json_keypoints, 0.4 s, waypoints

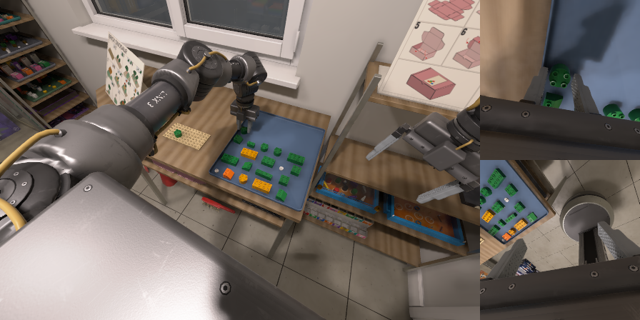R 468 -131 286, -5 21 -98, -32 -93 -18, 110. L 672 345 29, 0 0 -100, 9 -100 0, 38. Camera 115 38 618, 53 31 -79, 51 -86 0
{"right": {"points": [473.8, -156.4, 403.4, 488.9, -70.6, 298.3, 447.0, -191.3, 274.2]}, "left": {"points": [671.8, 344.4, 148.7, 674.2, 316.1, 28.6, 669.0, 373.6, 28.8]}}

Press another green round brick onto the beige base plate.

{"right": {"points": [473.8, -156.3, 403.2, 488.8, -70.6, 298.1, 446.9, -191.3, 274.1]}, "left": {"points": [672.1, 344.7, 154.8, 672.8, 335.1, 34.8, 670.9, 355.1, 34.8]}}
